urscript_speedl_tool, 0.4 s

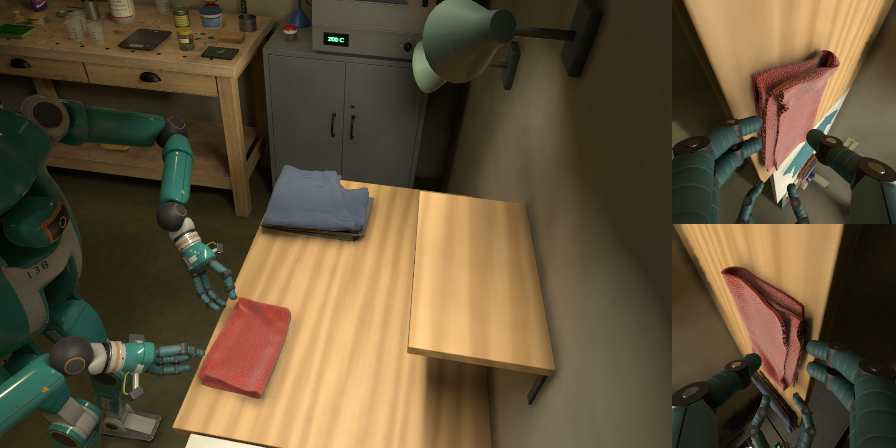R -288 927 602, 75 56 36, -63 77 12, 44, tips 0 -31 146, 12 30 146, -12 30 147. L -241 925 765, 57 57 -59, 63 -76 -14, 43, tips 0 31 146, 12 -30 147, -12 -30 147. Base. Camera 1783, 2 66 75, 100 -3 0

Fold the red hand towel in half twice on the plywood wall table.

speedl(in_tool([-0.003, 0.003, -0.006, 0.00, 0.00, 0.00]), a=5) # right
rq_move(167) # right
set_thumb([0.000, 0.000, 0.000]) # right
set_index([0.000, 0.000, 0.000]) # right
set_middle([0.000, 0.000, 0.000]) # right
speedl(in_tool([-0.002, -0.003, -0.005, 0.00, 0.00, 0.00]), a=5) # left
rq_move(167) # left
set_thumb([0.000, 0.000, 0.000]) # left
set_index([0.000, 0.000, 0.000]) # left
set_middle([0.000, 0.000, 0.000]) # left
set_base([0.000, 0.000, 0.000])
